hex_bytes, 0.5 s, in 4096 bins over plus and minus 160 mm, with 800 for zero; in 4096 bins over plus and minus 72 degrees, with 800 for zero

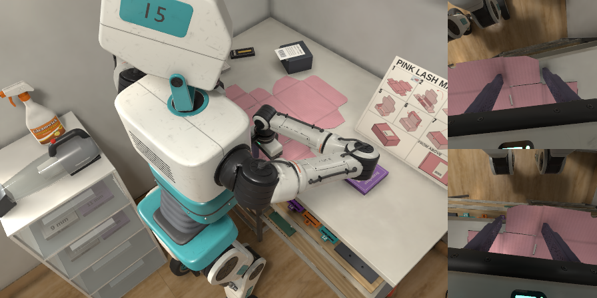R 48 1067 755, -2 100 2, -56 -3 83, 90. L -126 1065 1010, 2 100 -3, -56 3 83, 90. Base. Camera 1081, -7 78 62, 100 9 0

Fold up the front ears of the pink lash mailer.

80081B8298008008004C07FE7E482E8008008004C0800800800
